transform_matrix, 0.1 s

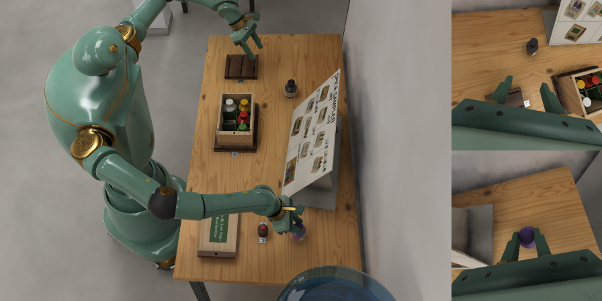R 714 -343 927, 56 -1 -83, 0 -100 1, 29. L 547 359 1022, 49 -23 -84, -42 -91 1, 58. Base. Camera 633 -940 2264, -11 55 -83, 99 8 -8
right matrix: 0.831 0.004 0.556 0.714 0.009 -1.000 -0.006 -0.343 0.556 0.010 -0.831 0.927; gripper: 0.029
left matrix: 0.762 -0.425 0.489 0.547 -0.354 -0.905 -0.234 0.359 0.542 0.006 -0.840 1.022; gripper: 0.058
base: 0.000 0.000 0.000

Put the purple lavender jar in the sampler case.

right matrix: 0.834 0.005 0.552 0.715 0.010 -1.000 -0.007 -0.343 0.552 0.011 -0.834 0.939; gripper: 0.000
left matrix: 0.762 -0.425 0.488 0.547 -0.354 -0.905 -0.234 0.359 0.542 0.006 -0.841 1.022
